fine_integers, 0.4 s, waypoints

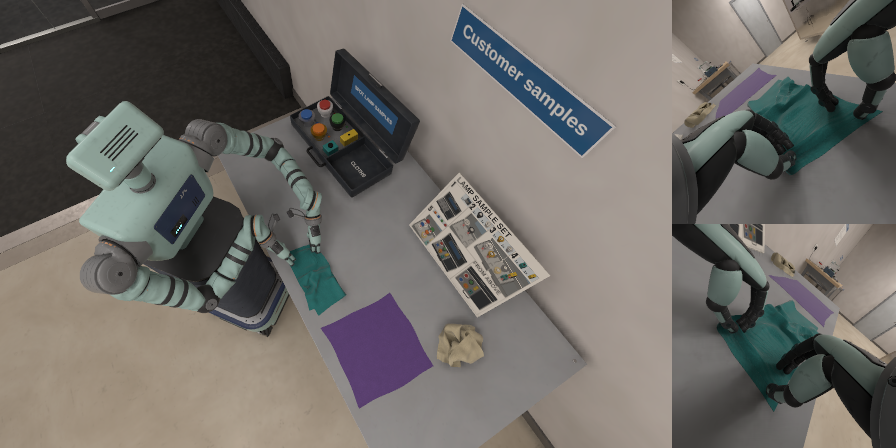R 347 84 13, 13 15 -98, 87 -48 4, 24, tips 13 23 104, 17 58 105, 4 61 104. L 413 150 12, -11 -17 -98, -69 72 -4, 2, tips 14 -35 100, 18 -48 103, 4 -52 103. Base. Camera 696 -250 1207, -18 40 -90, 93 37 -2
34745,8394,1309,-26325,-15615,-2978,2397,1307,2322,10354,1739,5808,10465,381,6150,10437,41296,15016,1182,11011,-27585,1691,230,1359,-3500,10048,1773,-4828,10254,360,-5153,10314,0,0,0

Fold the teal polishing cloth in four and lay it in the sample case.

34747,8432,1060,-26296,-15593,-2937,1020,1286,3036,10262,1738,5247,10405,386,5632,10467,41212,15004,921,11016,-27558,1663,1176,1253,-2694,10333,1775,-5210,10454,362,-5207,10511,2,12,-3
